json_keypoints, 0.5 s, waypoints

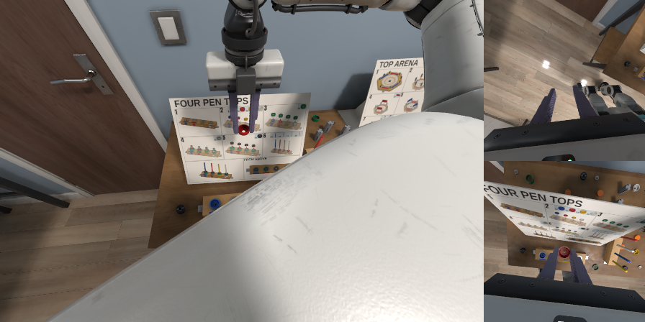R 373 -213 262, 1 -1 -100, -50 -86 0, 28. L 341 410 309, 0 0 -100, 11 -99 0, 44. Base. Head -34 57. Camera 128 -40 557, 45 -31 -83, -57 -82 0
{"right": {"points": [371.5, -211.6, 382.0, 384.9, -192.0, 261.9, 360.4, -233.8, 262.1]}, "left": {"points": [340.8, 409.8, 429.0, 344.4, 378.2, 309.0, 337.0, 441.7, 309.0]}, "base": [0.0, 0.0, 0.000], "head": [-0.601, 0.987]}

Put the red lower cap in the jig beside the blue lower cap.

{"right": {"points": [300.1, -134.3, 281.1, 302.7, -124.7, 161.1, 298.9, -144.3, 161.1]}, "left": {"points": [340.5, 410.0, 428.9, 344.1, 378.4, 308.9, 336.8, 441.8, 308.9]}, "base": [0.1, 0.0, 0.000], "head": [-0.599, 0.986]}
